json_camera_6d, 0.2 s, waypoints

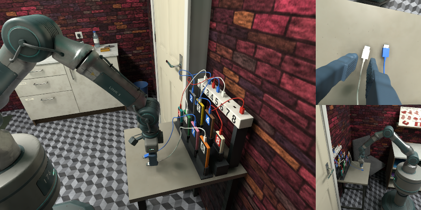R -19 219 757, 5 79 61, -6 -61 79, 23. Base. Camera 1360, -6 -85 -52
{"arm": {"position": [-0.019, 0.219, 0.757], "rotation": [-0.997, 0.072, -0.017, -0.057, -0.610, 0.790], "gripper": 0.023}, "base": [0.000, 0.000, 0.000]}

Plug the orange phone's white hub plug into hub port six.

{"arm": {"position": [-0.020, 0.224, 0.761], "rotation": [-0.997, 0.076, -0.015, -0.058, -0.608, 0.792], "gripper": 0.023}, "base": [0.000, 0.000, 0.000]}
